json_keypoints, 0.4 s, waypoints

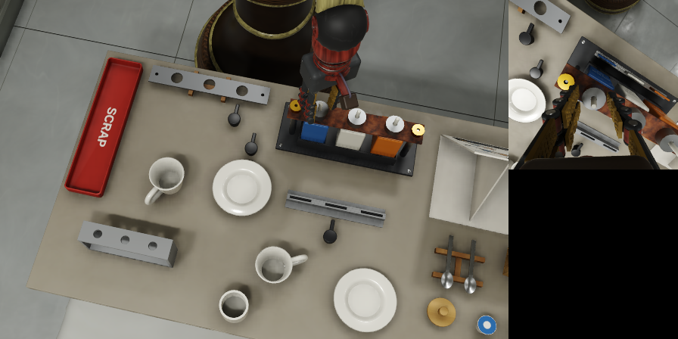R 458 395 159, 0 0 -100, -83 55 0, 40. Camera 965 582 1221, -29 -19 -94, -57 82 0
{"arm": {"points": [457.8, 395.3, 279.1, 483.2, 378.8, 159.2, 433.1, 411.9, 159.1]}}

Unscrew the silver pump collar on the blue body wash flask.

{"arm": {"points": [457.8, 395.3, 279.0, 476.8, 383.1, 159.1, 439.4, 407.7, 159.0]}}
